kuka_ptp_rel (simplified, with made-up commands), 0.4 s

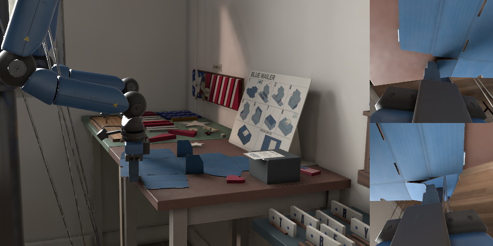R joints -5 -28 105 11 -74 13, 248 -162 19, 3 18 -98, -18 -97 -18, 0. L joints 1 -17 97 10 -83 -13, 311 180 19, -4 -18 -98, -18 -97 18, 0. Torso joints 801. Base. Camera -49 -1502 427, 32 93 -18, 95 -32 0

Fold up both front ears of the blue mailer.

R: PTP_REL {A1 13.44, A2 -0.60, A3 0.50, A4 14.34, A5 -3.93, A6 -16.42}
R: GRIP(0.2)
L: PTP_REL {A1 8.84, A2 1.90, A3 -1.44, A4 12.46, A5 -7.92, A6 -8.71}
